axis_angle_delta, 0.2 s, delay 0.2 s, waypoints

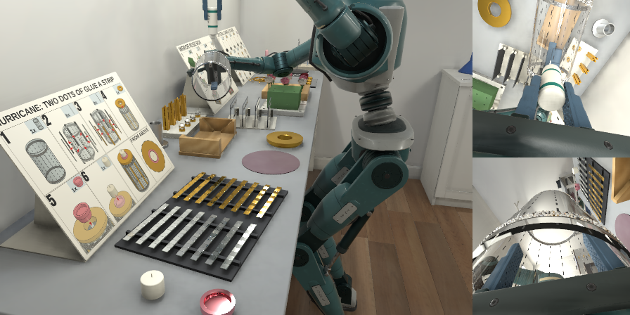R 466 58 217, -25 97 -2, -8 -4 -100, 82. L 466 42 389, 0 1 -100, 97 25 0, 29. Base. Camera 104 1245 459, 21 -89 -40, -97 -23 0

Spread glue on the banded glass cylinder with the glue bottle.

right position: 0.0 0.0 0.2; rotation: 0.98 0.15 0.10 0.5; gripper: 11.0
left position: 0.2 0.1 -2.4; rotation: 0.42 0.11 0.90 1.0; gripper: 2.5
base: 0.0 0.0 0.0
